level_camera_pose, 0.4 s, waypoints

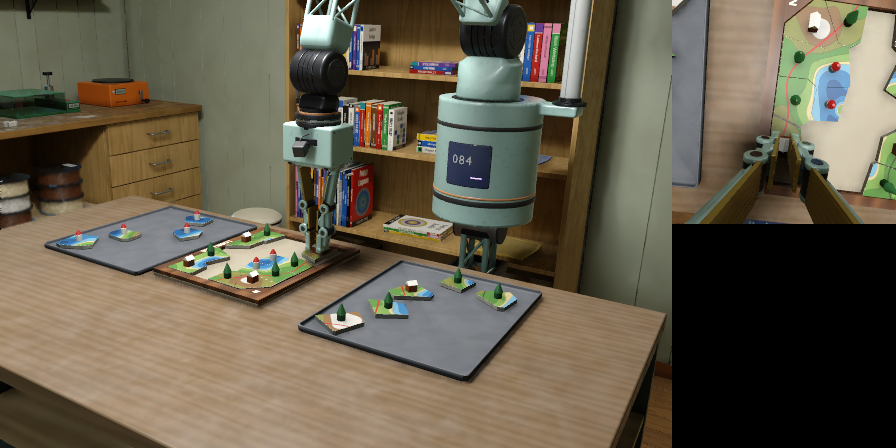R -31 440 1315, 0 100 0, -83 0 56, 13. Camera 1298, 1 29 96, 100 -2 0
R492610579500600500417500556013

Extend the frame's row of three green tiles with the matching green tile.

R492612578500600500417500556000
